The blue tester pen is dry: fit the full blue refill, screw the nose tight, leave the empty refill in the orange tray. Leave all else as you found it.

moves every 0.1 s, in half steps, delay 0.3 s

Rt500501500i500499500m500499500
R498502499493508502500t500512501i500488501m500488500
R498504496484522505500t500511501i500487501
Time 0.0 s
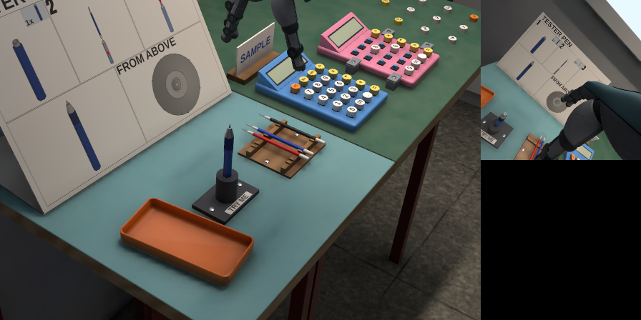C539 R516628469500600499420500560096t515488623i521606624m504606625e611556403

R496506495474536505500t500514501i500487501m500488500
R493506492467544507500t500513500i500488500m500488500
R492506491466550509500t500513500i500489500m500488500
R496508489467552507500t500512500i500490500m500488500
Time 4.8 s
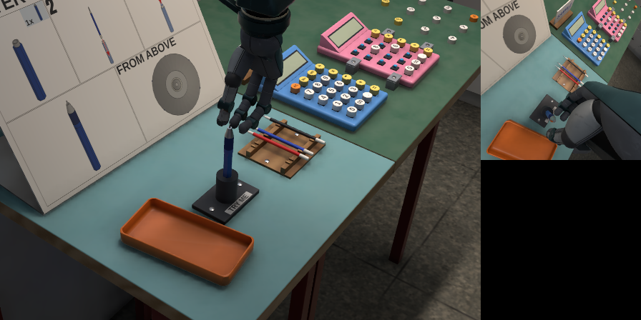C539 R507646452461580454552560561025t515527624i521567625m504567625e589562414

R505514494500582500500
R504516491500590500500
R502516491500586500500
R500518493500574500500
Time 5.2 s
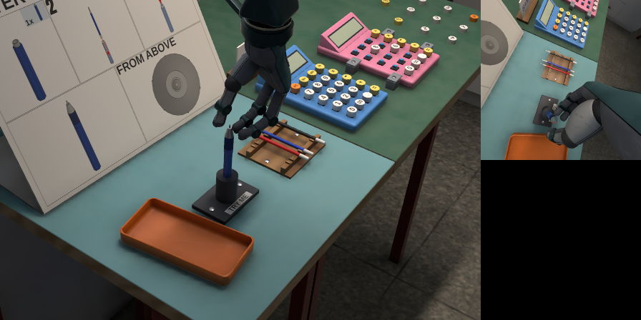C539 R507648451446580474572560535025t515527624i521567625m504567625e591561413

R501520496500556500500
R500518497500538500500
R500510497500520500500
R500504500
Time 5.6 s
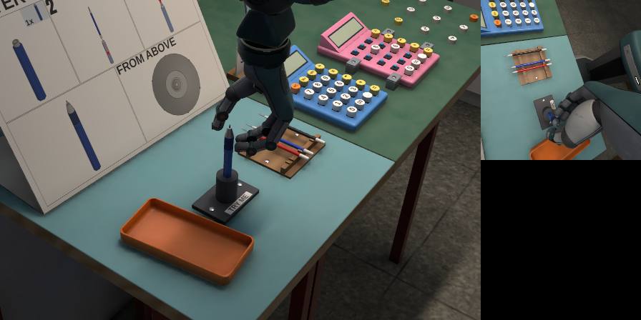C539 R507651451440580509579561489025t515527624i521567625m504567625e590561411

hold
hold
Rt500505500i500496500m500495500
hold
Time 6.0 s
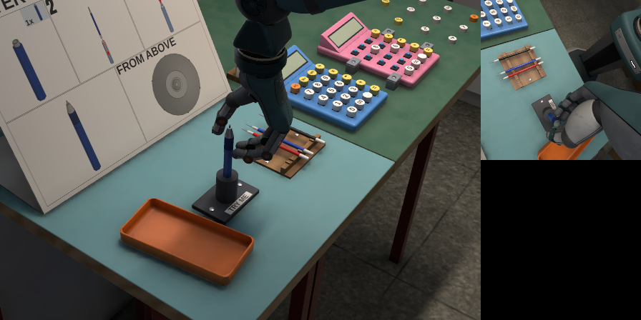C539 R507653451442580516577561479025t515527624i521567625m504567625e589562411

Rt500505500i500495500m500495500
Rt500504500i500495500m500495500
Rt500504500i500495500m500495500
Rt500499500i500497500m500495500
Ri500501500m500494500
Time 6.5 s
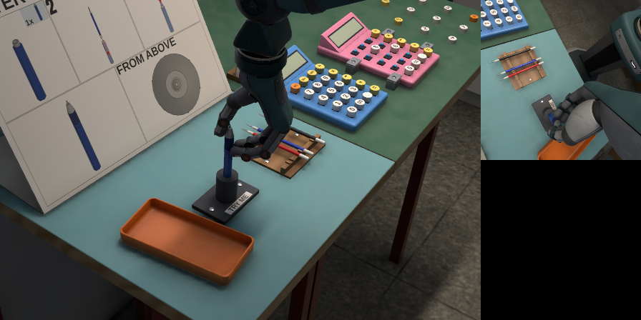C539 R507653451442580516577561479017t515531624i521563625m504563625e589562411

R500500500m500494499
Rm500493499
Rt500506499i500496499m500498499
Rt501513497i499491498m500497498
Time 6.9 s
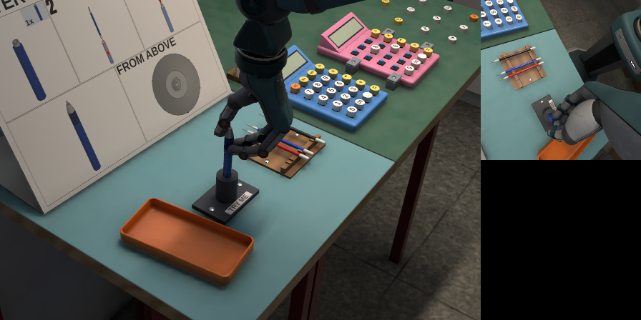C539 R507653451442580516577560479014t515530625i521561626m504558626e589562411

Rt501519494i499487496m501496497
R500500500500498500500t501513496i499491497
R499500502500482500500
R499500504500462500500i499490496m500496498
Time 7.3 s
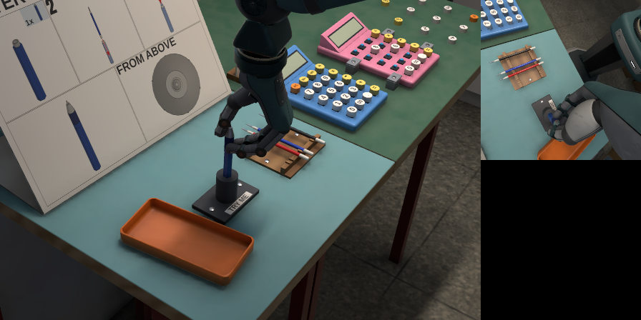C539 R507653451442580516577560479011t516532624i521560625m504555626e589562411

R500500507500436500500
R497500510500416500500t500513496i500489496
R496500512502402501500t500515495i500488496
R496500512500392503500t499517494i500487495m500496498
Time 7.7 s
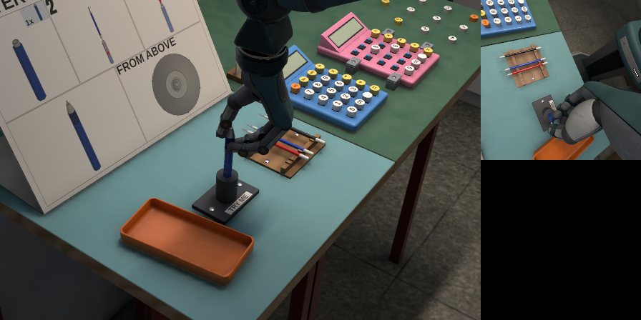C539 R507653451441580508579560490009t516533624i521561626m504554625e589562411

R493500510502388501500
R491500508500386500500t497516494
R489500504502386501500t495516495m501498499
R489500502500386503500
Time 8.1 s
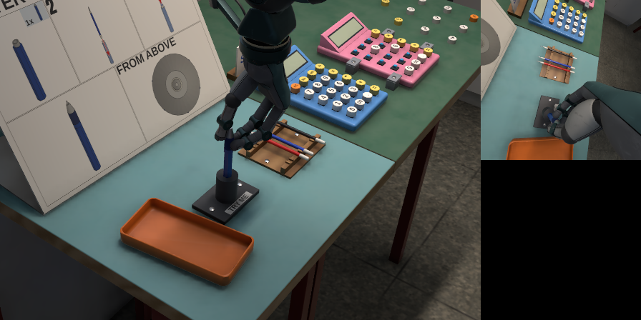C539 R507653452449580468568560543007t519534624i521560625m504553624e588563414

R490502500502386501500
R490502497500388500500t493514495
R489502494500388500500
R490502493500386500500
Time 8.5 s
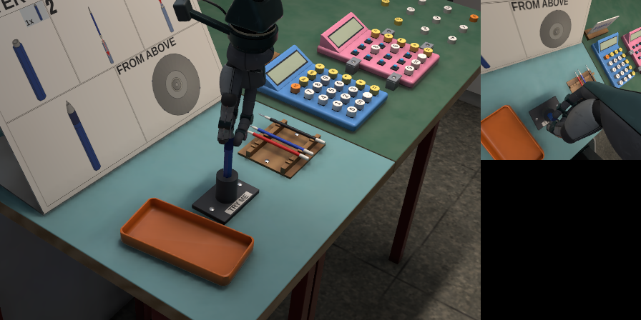C539 R506653452490580441514560579005t520535624i522559625m504552624e584566418

R493502490500386500500t492514494i498488496
R494502488500386500500
R498502486500386500500
R501502486500386500500
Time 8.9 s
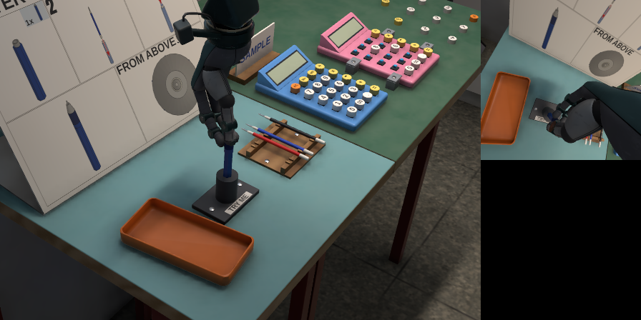C539 R505653452537580452451560563006t520535624i522559625m504553624e578569420

R502502487500386497500
R506502489500388497500t492514495m501498499
R508504489500388497500
R510504490500388497500
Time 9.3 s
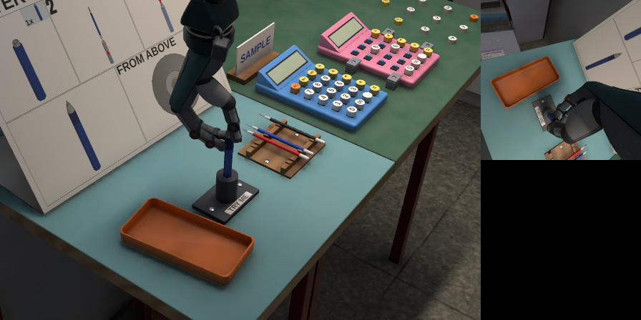C539 R505653451559580496420559506006t519535624i522559625m504553624e575571418

R512504491500386497500
R514502495501386498500t492515494
R514502498500386500500
R514504501500386497500
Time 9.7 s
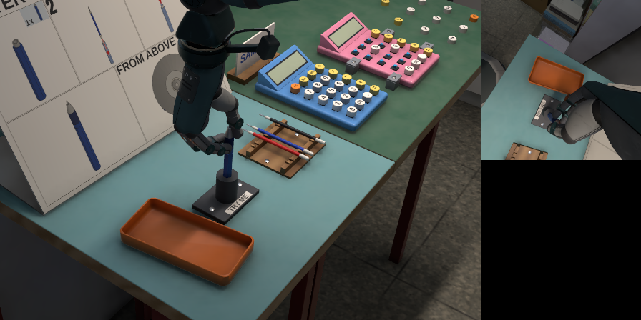C539 R505653450543580542442560445007t518534624i522559625m504553624e576569415

R515504504500388497500
R514504505500390497500
R512504507500396500500
R508504509500408500500
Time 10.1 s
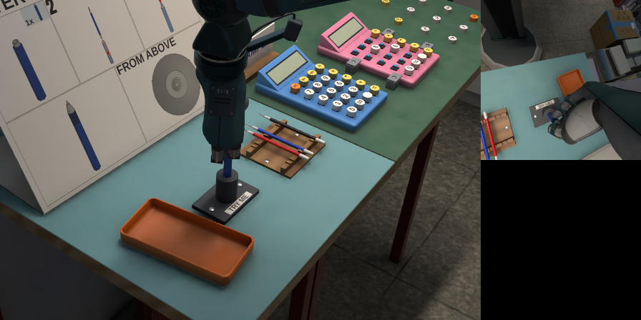C539 R506653450498580560502560420007t517534624i522560625m504553624e582565412

R505504506500430500500
R504504505500452500500
R502504504500476500500m500499500
hold
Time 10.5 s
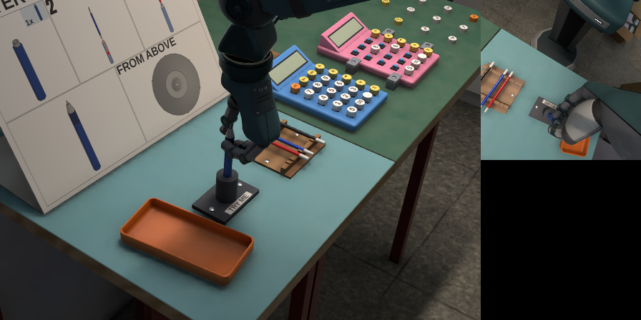C539 R507653451457580543556560444007t516534624i522559625m504553624e587563410

R500502503500500500500
hold
R500504500t496512496i499490497
Rt498504499i500497499
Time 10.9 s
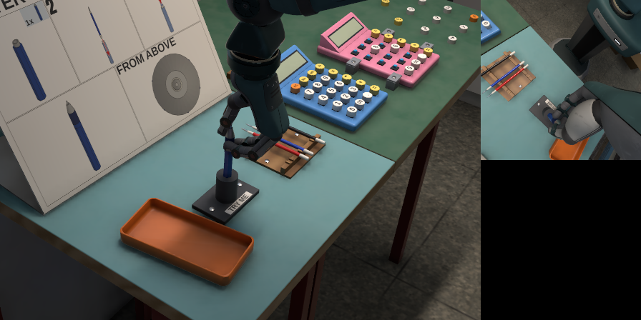C539 R507653451449580532568560458007t516534624i521559625m504553624e588562411

Rt500499500i500501500m500501500
Rt500497500i500504500m500504500
Rt500496500i500506500m500506500
Rt499493500i500510500m500515501
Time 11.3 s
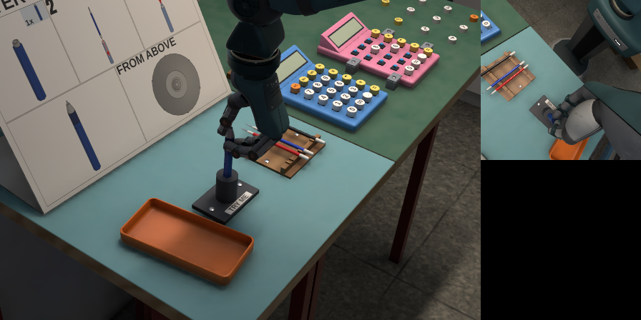C539 R507653451449580532568560458008t516533624i522559625m504553624e588562411

Rt499493500i500506500m500516501
Rt500497500i500503500m500509501
R500498500500504500500i500499500m501502500
R498500499500518500500t500502500m501498500
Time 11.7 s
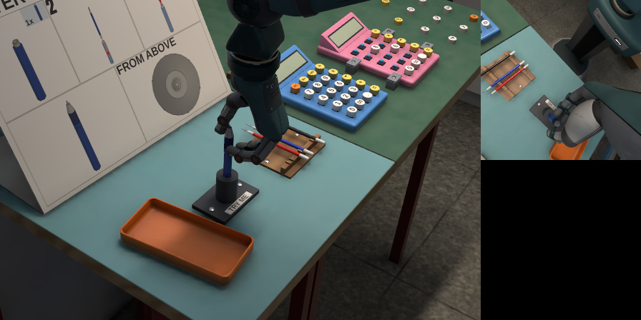C539 R507654451449580532568560457023t515527624i522567625m504563625e588562411

R498500496500538500500t500501500
R496500495500564500500
R494500495500584500500
R491500496500600500500
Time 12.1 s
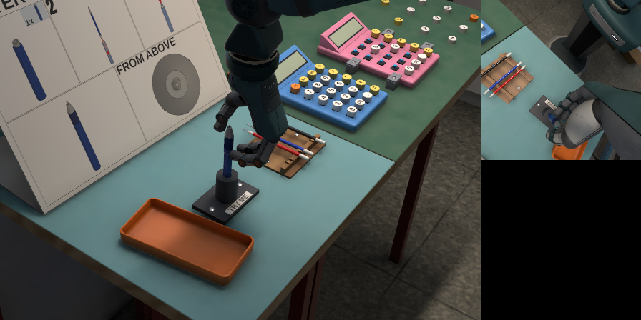C539 R507653451452580537563560451027t515526624i522567625m504568625e588562411

R489500494500608500500
R488500496500612500500
R489500502500612500500
R489502504500614500500
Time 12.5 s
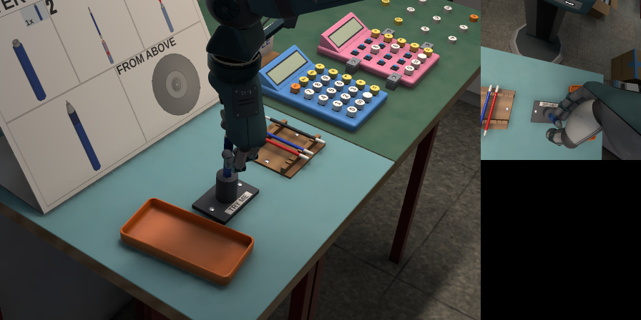C539 R506653451484580558521560423026t515526624i522567625m504568625e584564411

R491502506500614500500
R491500506500612500500
R493500510502612501500
R494500511502612501500
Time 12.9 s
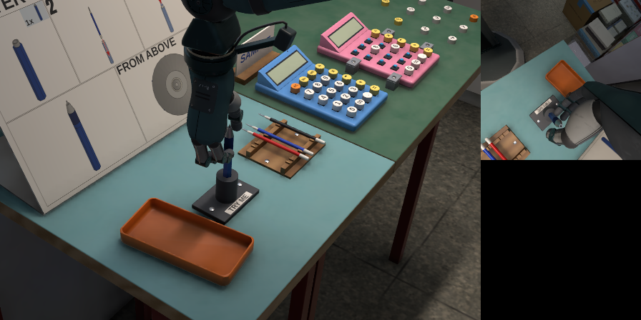C539 R506653450533580551458560432026t515526624i522567625m504568625e578568414

R496500512502614501500
R499500512500614500500
R503500512500612500500
R504500511500612500500
